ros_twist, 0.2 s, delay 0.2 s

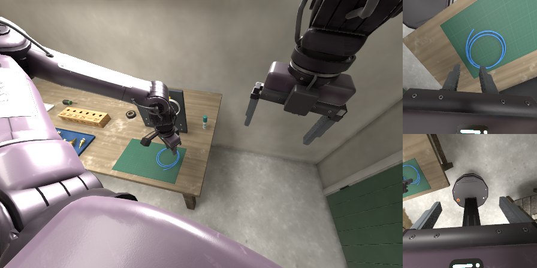R 375 -23 1257, 0 0 -100, 0 -100 0, 110. L 385 307 948, 1 2 -100, 36 93 2, 36. Base. Camera 124 35 1484, 57 27 -77, 43 -90 0

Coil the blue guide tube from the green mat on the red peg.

right_twist: {linear: {x: 0.000, y: 0.000, z: 0.000}, angular: {x: 0.00, y: 0.00, z: 0.00}}
right_gripper: {position: 0.110}
left_twist: {linear: {x: -0.005, y: -0.006, z: -0.054}, angular: {x: -0.02, y: 0.00, z: 0.18}}
left_gripper: {position: 0.036}
cmd_vel: {linear: {x: 0.000, y: 0.000}, angular: {z: 0.00}}
